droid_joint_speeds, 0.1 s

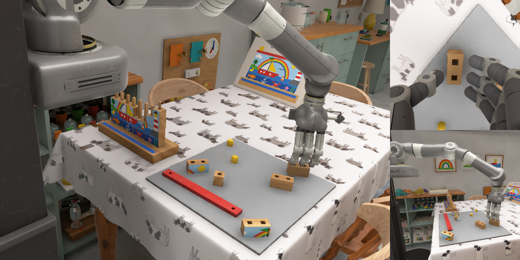R joints 3 85 -39 53 30 66 85, 715 -251 79, -3 -2 -100, -79 -61 3, 36, tips 0 -30 175, 30 30 178, 0 30 178, -30 29 178. Torso joints 936. Base. Camera -275 -646 612, 68 59 -43, 68 -73 8

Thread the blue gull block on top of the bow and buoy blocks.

[0.07, 0.24, 0.03, -0.25, 0.03, -0.06, 0.10, 0.81, 0.000, 0.000, 0.000, 0.000, 0.000, 0.000, 0.000, 0.000, 0.000, 0.000, 0.000, 0.000, 0.000, 0.000, 0.000, 0.00]
